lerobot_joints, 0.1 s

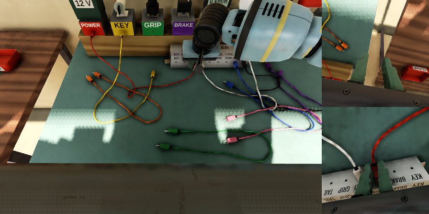R joints 116 26 -97 87 71 -73 64, 618 -126 39, 31 0 -95, -1 100 -1, 11. L joints 113 85 -65 126 89 -91 40, 428 403 201, 31 0 -95, 1 100 0, 27. Torso joints 375. Base. Head 0 60. Camera 189 0 460, 50 0 -87, 0 -100 0
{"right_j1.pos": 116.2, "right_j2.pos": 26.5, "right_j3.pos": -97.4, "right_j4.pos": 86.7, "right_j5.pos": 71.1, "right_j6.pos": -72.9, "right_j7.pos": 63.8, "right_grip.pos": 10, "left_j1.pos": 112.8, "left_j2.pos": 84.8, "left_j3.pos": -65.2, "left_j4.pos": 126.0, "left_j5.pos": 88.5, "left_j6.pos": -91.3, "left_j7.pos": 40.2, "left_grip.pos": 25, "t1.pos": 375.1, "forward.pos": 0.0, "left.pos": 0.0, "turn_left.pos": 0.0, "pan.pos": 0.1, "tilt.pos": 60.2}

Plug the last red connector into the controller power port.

{"right_j1.pos": 116.2, "right_j2.pos": 27.5, "right_j3.pos": -97.0, "right_j4.pos": 88.9, "right_j5.pos": 71.1, "right_j6.pos": -73.5, "right_j7.pos": 64.7, "right_grip.pos": 0, "left_j1.pos": 112.9, "left_j2.pos": 85.1, "left_j3.pos": -65.1, "left_j4.pos": 126.3, "left_j5.pos": 88.7, "left_j6.pos": -91.3, "left_j7.pos": 40.3, "left_grip.pos": 25, "t1.pos": 375.2, "forward.pos": 0.9, "left.pos": 0.1, "turn_left.pos": 0.0, "pan.pos": 0.2, "tilt.pos": 60.2}
